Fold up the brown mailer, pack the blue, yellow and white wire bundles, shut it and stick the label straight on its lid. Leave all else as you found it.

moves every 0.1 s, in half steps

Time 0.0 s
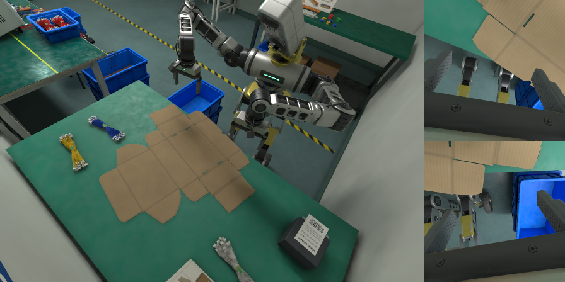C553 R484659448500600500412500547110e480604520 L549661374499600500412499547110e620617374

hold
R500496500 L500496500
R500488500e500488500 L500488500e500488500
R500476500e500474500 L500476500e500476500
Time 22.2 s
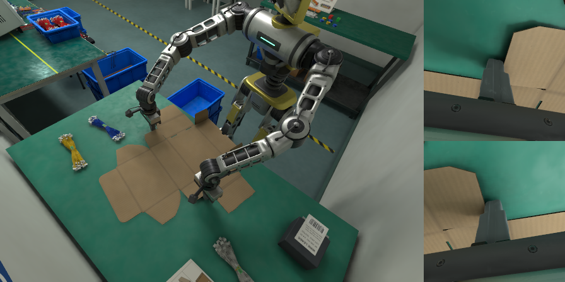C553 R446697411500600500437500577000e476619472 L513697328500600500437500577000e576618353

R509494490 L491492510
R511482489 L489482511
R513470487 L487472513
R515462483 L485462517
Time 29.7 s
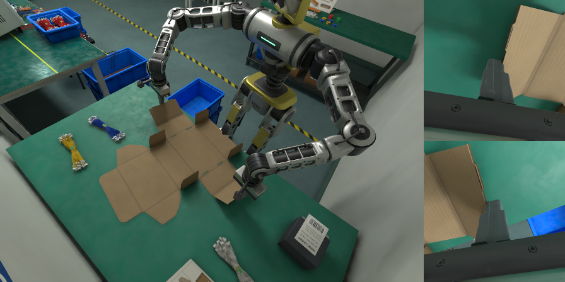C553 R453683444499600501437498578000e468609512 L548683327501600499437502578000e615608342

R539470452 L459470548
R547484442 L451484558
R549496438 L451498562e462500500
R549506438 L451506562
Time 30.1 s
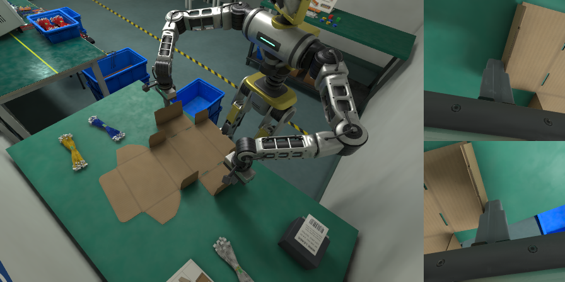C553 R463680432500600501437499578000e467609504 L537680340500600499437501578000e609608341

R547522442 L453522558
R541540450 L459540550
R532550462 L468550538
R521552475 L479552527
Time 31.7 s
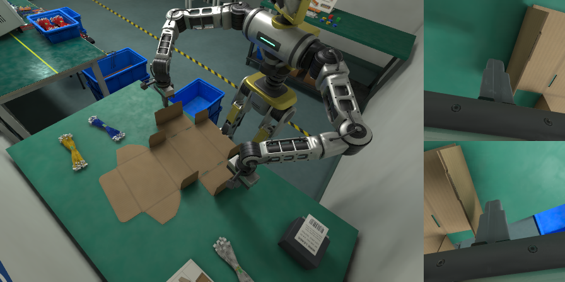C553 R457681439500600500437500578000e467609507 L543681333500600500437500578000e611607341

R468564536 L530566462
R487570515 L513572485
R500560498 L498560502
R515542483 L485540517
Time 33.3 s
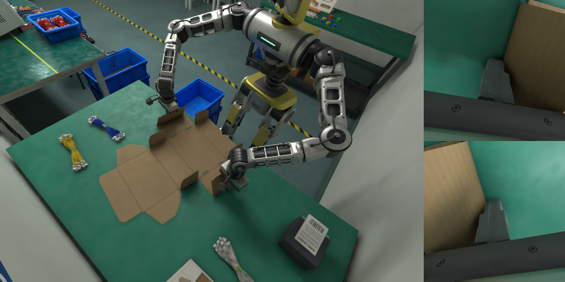C553 R462698432499600501437499578000e470618499 L537697340500600499437501577000e604616344

R507500490 L493500512
R507498490
hold
hold
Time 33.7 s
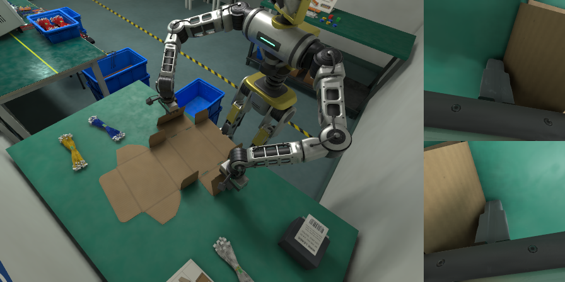C553 R462697432499600501437498578000e470618499 L537697340501600499436502577000e604616344

R507494490 L493496510
R507490490 L493490510
R507486490 L493486510e498490498
R507482490 L491482510e498484496
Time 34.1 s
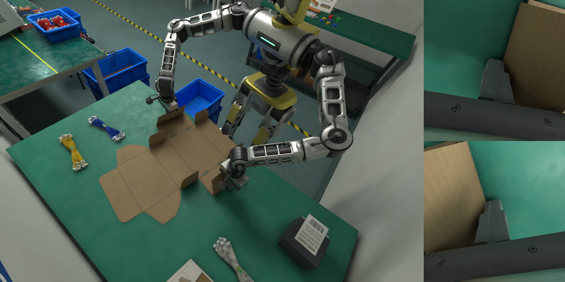C553 R462696432499600502437498578000e469617499 L538695340501600499436502577000e604615343

R509474488e494484498 L489474511e500490498
R511466487 L489468513e502488496
R515458483 L485460517
R519454477 L483454523
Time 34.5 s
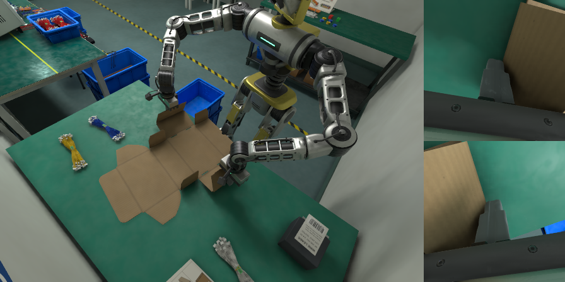C553 R463688431499600502437498578000e468614499 L536688341501600498436502577000e604612342

R526450469 L476450531
R530450464 L470452536
R536456458 L466456542
R536464456 L464464546
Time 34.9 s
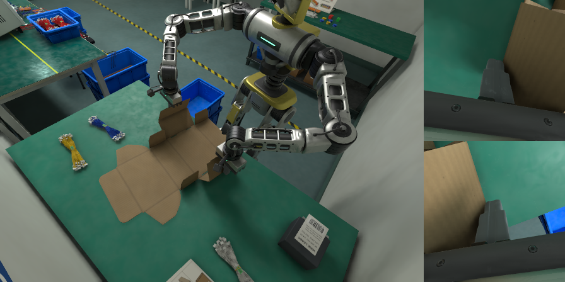C553 R469677424499600501437498578000e468610495 L531677348501600499436501577000e601608342

R538472454 L462474546
R536480458 L466482542
R528490465 L472490535
R517496479e503496482 L483496521
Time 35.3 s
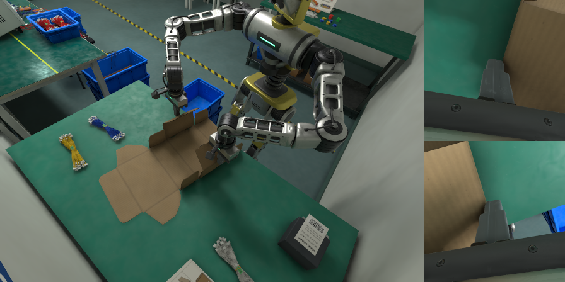C553 R475674416500600501437499578000e469609487 L524673356500600499437501577000e595608343

R487502513e495490516 L511504489
R459512548 L539514452
R444528567 L556532431e559500491
R444536571500494500500 L562540431e558498493
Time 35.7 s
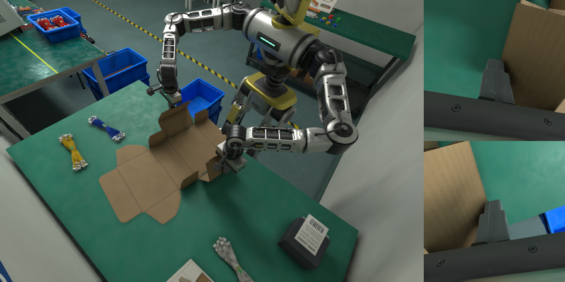C553 R466678427500600500437500577000e467609495 L533678345500600500437500578000e602608342

R459512552500470500500 L558532463e552502497
R476482529500446500500 L550518499
R485466517500436500500 L545512516
R489466513500432500500 L545512520
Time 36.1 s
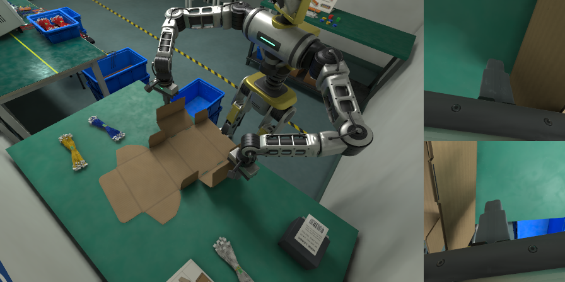C553 R461674433500600500411500546000e467607504 L544682345500600500437500578000e613608341

R494464508500432500500 L543510522
R500462502502432500500 L541510526
R507458490500432500500 L538508530
R515458481500434500500 L536508532
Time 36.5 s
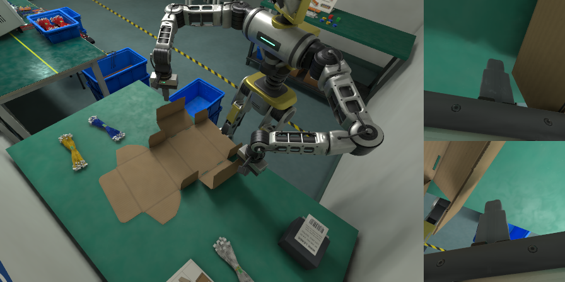C553 R462665433500600500400500496000e466603505 L553684351500600499437500578000e621608342

R521460475500436500500e497480478 L534508536
R526462469500438500540e498478470 L532506538
R532470458500448500540e500486458 L530506540
R543478446500460500540e501492444 L530506540
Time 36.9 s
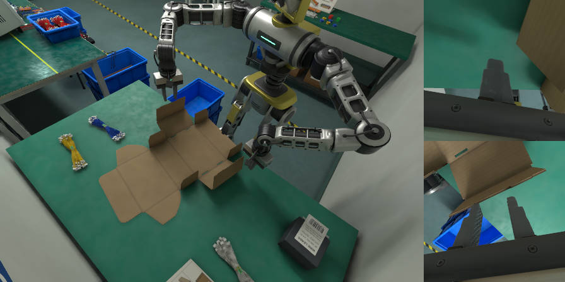C553 R468658424500600500411500454045e466599498 L560685359500600499437500577000e626607343

R553490435500474500534e506496432 L530506540e518502503
R560496427500484500500e512502419 L530506542
R564498421500488500500e519500413 L526504539
R564504423500490500500 L526508541
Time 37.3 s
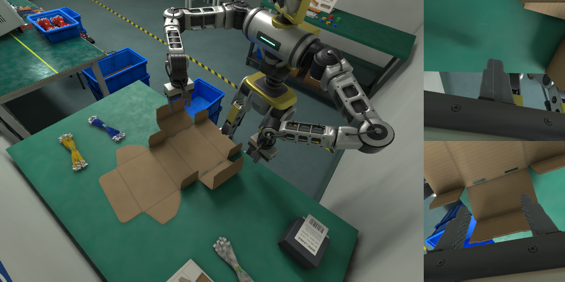C553 R482657408500600500418500443070e468599481 L567687368500600499437500577000e630607344

R562504425500490500500 L518508541
R558510431500490500500 L510508541
R545532446498492500500 L504510540
R530554462498496500500 L496510540
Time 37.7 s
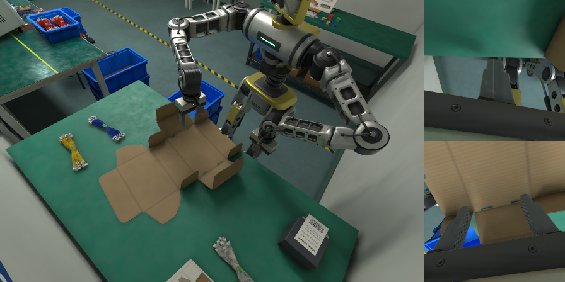C553 R493662394500600500422500437070e475601465 L569689377500600499437500577000e629610344

R513578481500498500500 L488512539
R504592492e515540489 L482512537
R500598500e512542497 L474512535
R500594500e514544499 L470512532
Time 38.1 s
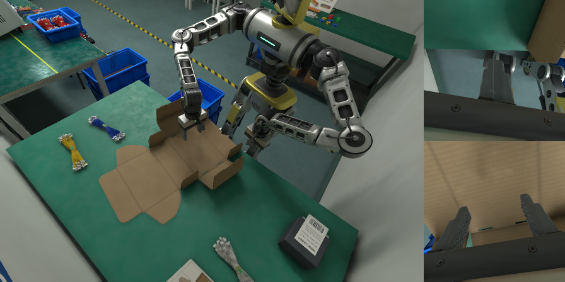C553 R494682393500600501422501437070e479610461 L564691385500600500437500577000e620615344

R500586500 L469512526
R500572500 L469512522
R500560500 L471510521
R498546500 L473508517
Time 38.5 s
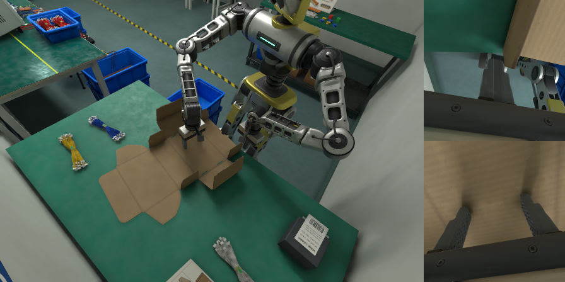C553 R494697393500600500422500437070e483619460 L557694390500600499437500577000e611620345

R498526500 L483506509
hold
L498502498
L498500498
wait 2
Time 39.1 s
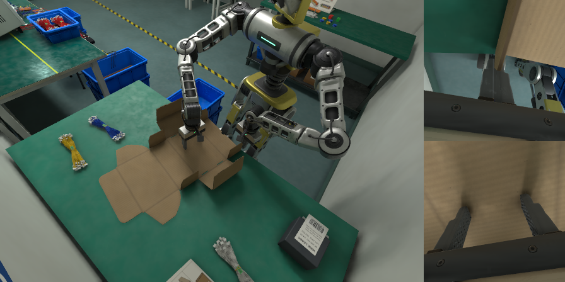C553 R494697393500600500422500437070e483620460 L556694391500600499437500577000e608622345

L498500496
hold
L498502496
hold
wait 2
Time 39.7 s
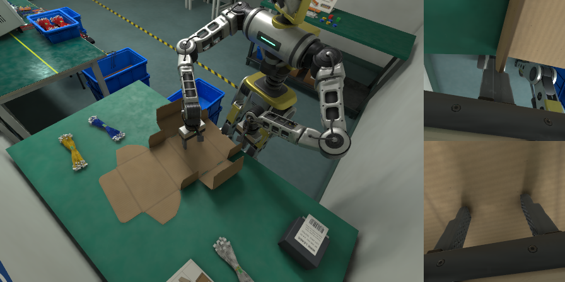C553 R494697393500600500422500437070e483620460 L556694391500600499437500577000e609621345

R500522500 L494490496
L490480493
L488478491
L487478489
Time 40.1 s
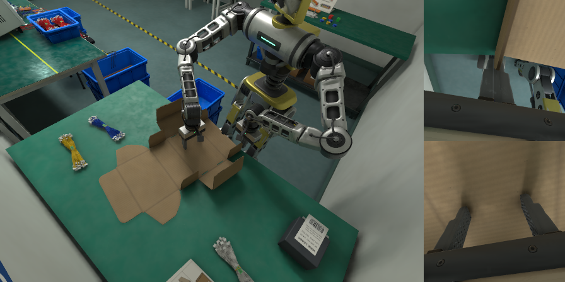C553 R494697393500600500422500437070e483620460 L555691390500600499437500577000e608620345

L485472487
L479462481500498500500e492474492
L469458474
L462460468
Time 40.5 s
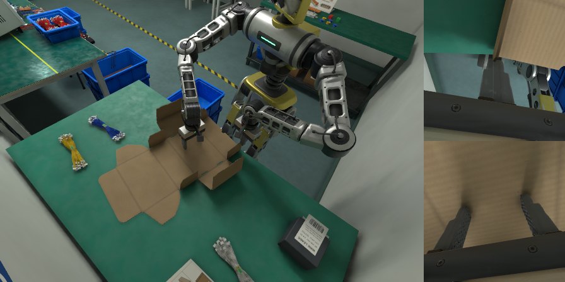C553 R494697392500600500422500437070e484620460 L552684388501600500436500577000e607615343

L456464464
L450470457
L448480455
L448492457
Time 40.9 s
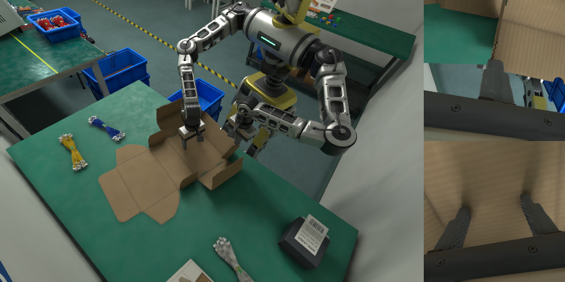C553 R494697392500600500422500437070e484620460 L543675381501600500436500577000e603611343

L452502459
L454508462
L460516466
L466520470
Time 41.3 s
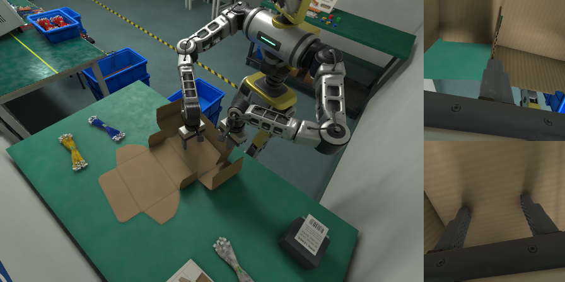C553 R494697392500600500422500437070e484620460 L534673373500600500436500577000e598611343

L471522474
R500518502 L477524479
R500500502 L485520485
R502480502500498500460 L492516492e496498500
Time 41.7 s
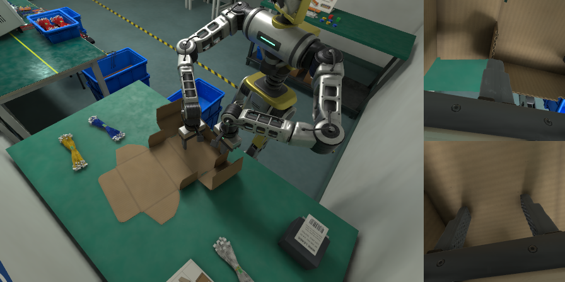C553 R494697392500600500422500437070e483620460 L528675369500600500436500577000e595612344

R506472504500498500460
R513480511500500500460
R531494526500500500471
R544500536e485494523
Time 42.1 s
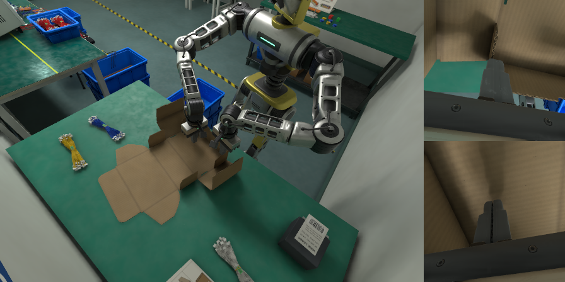C553 R498693396500600500423500436000e481618463 L528676369500600500436500577000e595611344

R538508532
R525518521
R511532511
R504536502 L500508498500504500500
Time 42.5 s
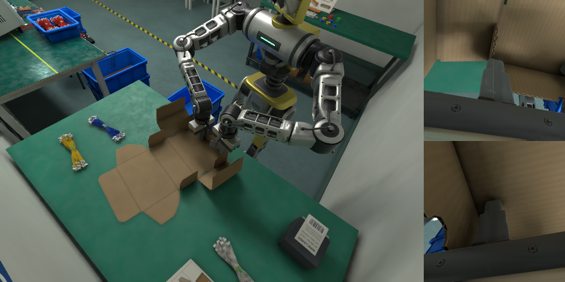C553 R504696401500600500423500436000e480619465 L528675369500600500436500577000e595611344

R500528500 L488490495500528500500
L474470491500556500500
L463470484500566500500
L459482478500568500500
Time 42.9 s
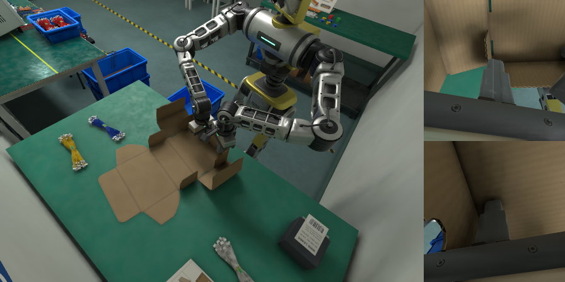C553 R505696401501600500423501436000e480620465 L523671367500600500466500594000e591608344

L457494474500568500500
R498526500 L455498472500568500500
L456500470500568500500
L454500466500568500540e463488512
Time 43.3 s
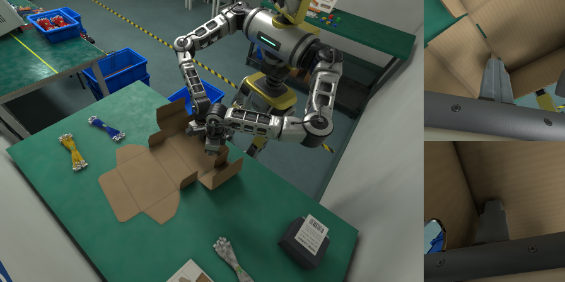C553 R505696401502600500423501436000e480620465 L514669361500600500518500598000e584607346

L450504455500566500540
L447508443500562500540
L443516435500558500540
L443524435498552500540
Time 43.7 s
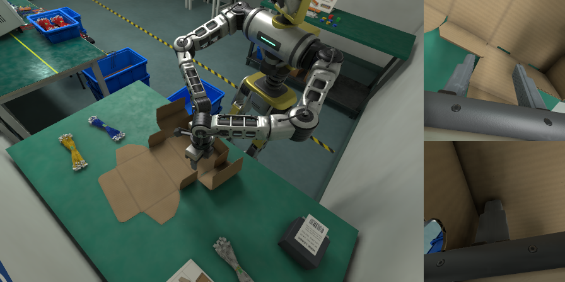C553 R505696401502600500423501436000e480620465 L502671350500600501561500579068e573606351

L457538448498540500532
L470554462500528500500
L483570479500514502500
L492576492
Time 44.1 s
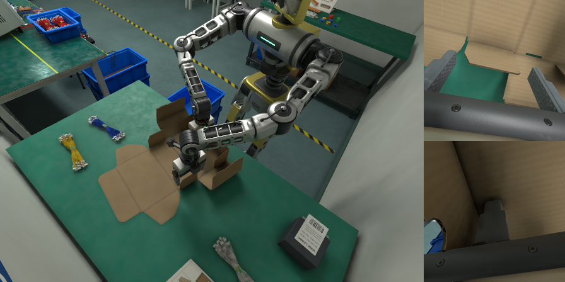C553 R505696401502600500423501436000e480620465 L495681342500600501577500564100e563612360

L498572496498500500500
L498562498
L498538498
L500514498
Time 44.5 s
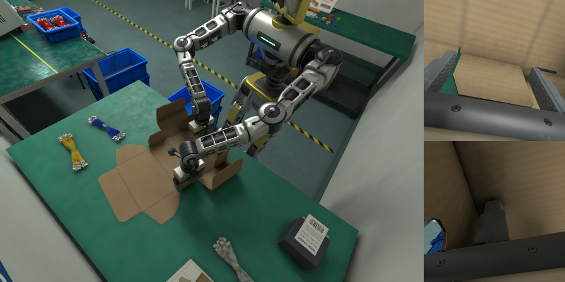C553 R505696401502600500423501436000e480620465 L495694341500600500577500564100e560618366

hold
hold
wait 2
L498504498
L498506498
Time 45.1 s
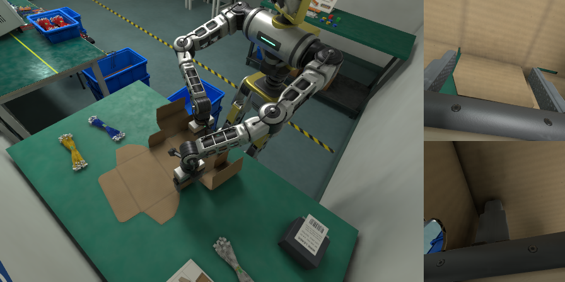C553 R505696401502600500423501436000e480620465 L496694341500600500577500564100e560618366

hold
hold
hold
L498492502500502500500
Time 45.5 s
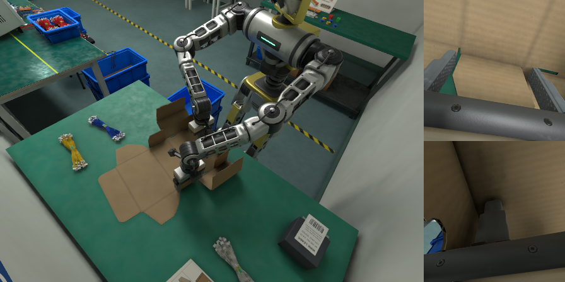C553 R505696401502600500423501436000e480620465 L495694341500600500577500564100e560618366

L500482506
L504480506
L508480506e517484475
L512474509e524478471
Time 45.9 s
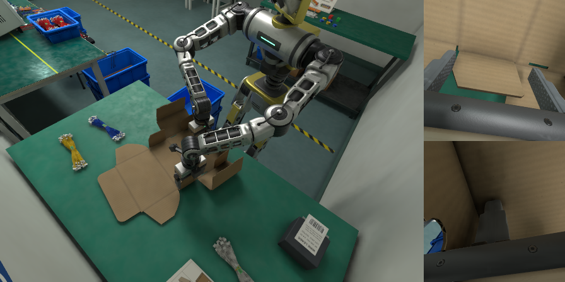C553 R505696401502600500423501436000e480620465 L497688343499600499577501563101e564615361

L515466513
L523462519
L529460524
L537464528
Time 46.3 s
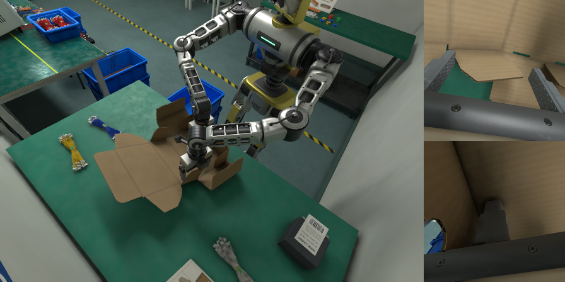C553 R505696401502600500423501436000e480620465 L502679347499600499577502563102e571611354

L540472532
L542482534
L542492534504500496500
L542500534
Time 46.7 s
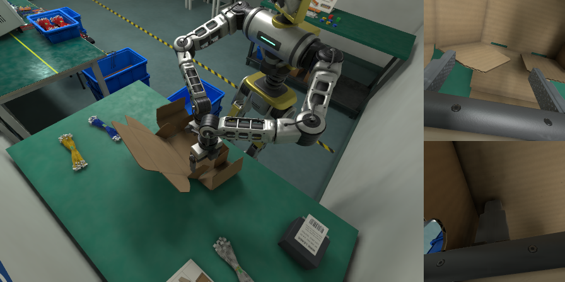C553 R505696401502600500423501436000e480620465 L510674354498600498577502563101e581608348

L538506532e527496487
L525510521
hold
hold
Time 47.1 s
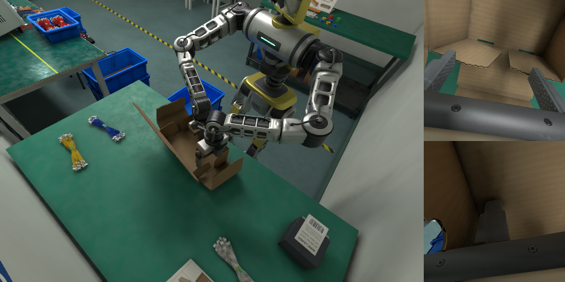C553 R505696401502600500423501436000e480620465 L514674358498600499577502563101e585607346

L502510500
L504510500
L510510505
L514512509
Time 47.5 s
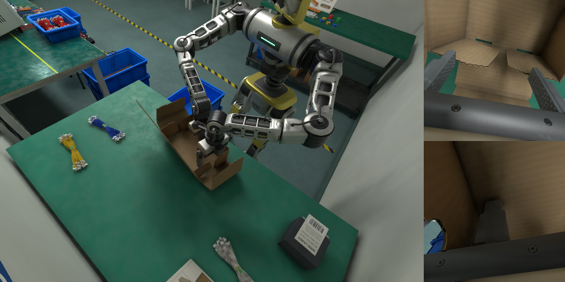C553 R505696401502600500423501436000e480620465 L516674359499600499577502563101e586607346

L517514513
L517514513502502496487
L514514509
R498518500 L508514506504500498491
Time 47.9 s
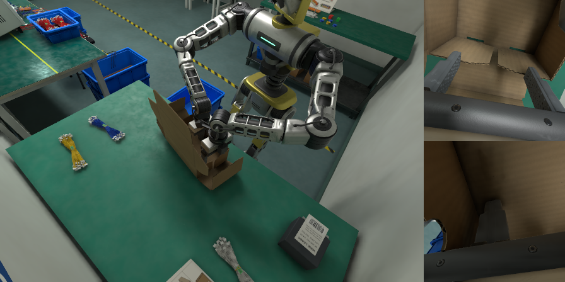C553 R505696401502600500423501436000e480620465 L519675361499600499578502563085e588608345

R496480498500502504500 L504514502
R492434496500504504500 L504514502
R490396491500506502500e480442503
R490392497500508502500e482440501
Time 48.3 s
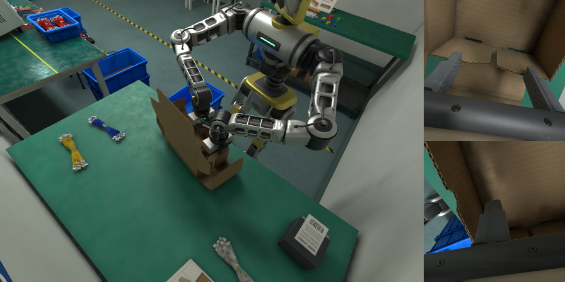C553 R503680400500600500421500439000e477613466 L519675361499600500578501563086e589608345

R482400507500514502500e479448517
R473412521500520500500e476454529
R458426540500532498500
R445438553500544496540 L500512500500500498500
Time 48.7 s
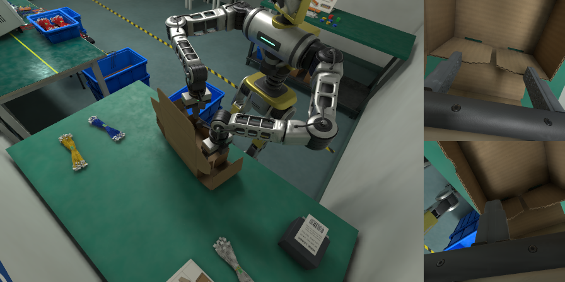C553 R496661407500600499410500456000e472603473 L519675361499600500578501563086e588608345

R435450561496552494540
R429462562492556492540
R425476562491560489540
R425486560489562485534
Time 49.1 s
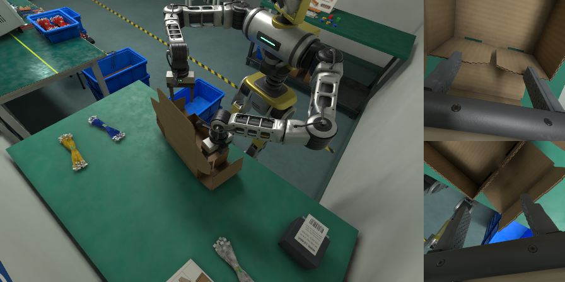C553 R480653421505599491400505499076e466600494 L519675361499600499578501563086e588608345

R431496554489564481500e499502594
R439508547493566480500e504502578
R448522539497566478500
R454530534499566476500
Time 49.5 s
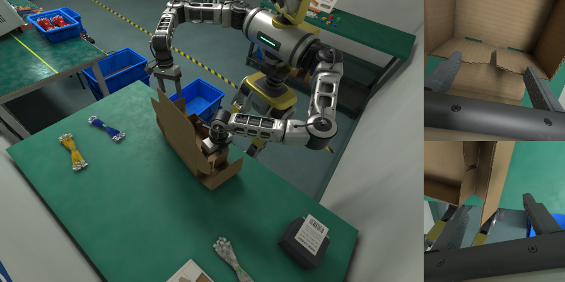C553 R467656431515597481415522547075e467601511 L519675361499600499578501563086e588608345

R456532530499566474500
R461532526499562476500
R475520515501538486500
R490506503
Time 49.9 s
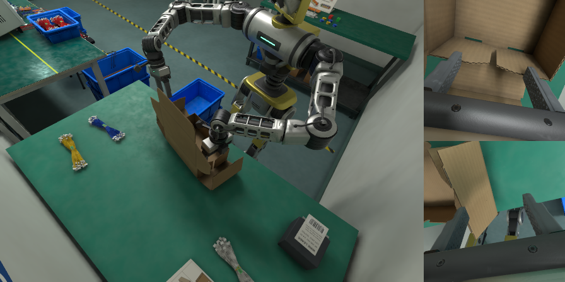C553 R460661436520595475441532574075e469604519 L519675361499600499578501563086e588608345

R498502500500500500500
hold
L500500500500500500500
hold
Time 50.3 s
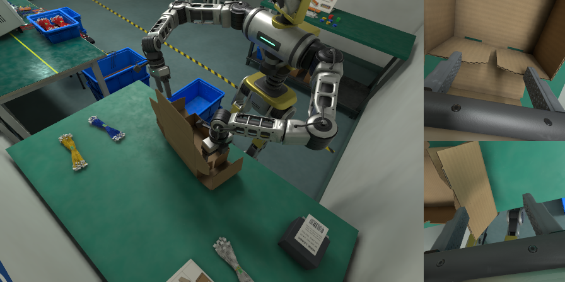C553 R460661436520595475441533574075e469605519 L519675361499600499578501563086e588607345

hold
hold
L500500500
hold
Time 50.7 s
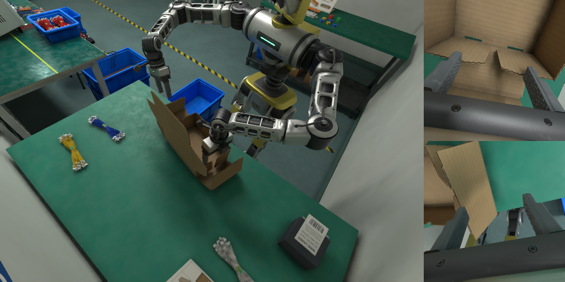C553 R460661436520595475441532574075e469604519 L519674361499600499578501563086e588607345

hold
hold
R502506498 L500506500500500500504
R505538490496500498500 L500512500
R509570482492500494500 L500520500502500498500
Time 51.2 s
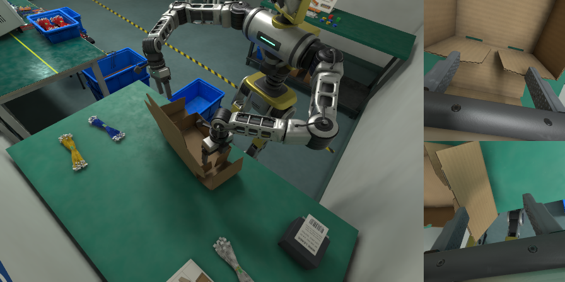C553 R461664435521594474441534573075e469606518 L519674361499600499578502563090e589607345

R518568471487498489500
R528546459483500485500 L502520500
R530534458485500487500
R528530463488500491500
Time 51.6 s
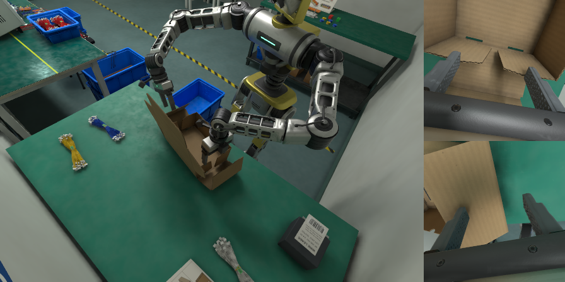C553 R466676427530588464444547569075e470614515 L519674361499600499578502563089e588607345

R526526467
R521522473
R517510477
R515500479
